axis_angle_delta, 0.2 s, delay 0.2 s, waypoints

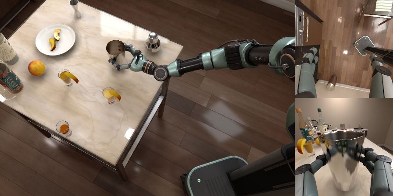R 487 -695 94, 71 -70 -8, -71 -71 0, 66, tips 0 -44 145, 12 40 147, -12 39 147. L 306 328 517, 24 -8 -97, -64 -76 -9, 126, tips 0 75 145, 12 -74 147, -12 -74 147. Camera 561 -21 1039, -14 -41 -90, -96 29 1

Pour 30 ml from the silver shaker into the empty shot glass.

right position: 0.1 0.2 -0.5; rotation: 0.32 0.46 -0.83 0.1; gripper: 5.2; thumb: 0.0 0.9 -0.1; index: 0.0 -0.8 -0.1; middle: 0.0 -0.8 -0.1
left position: 0.0 0.1 0.0; rotation: -0.43 -0.90 -0.08 0.1
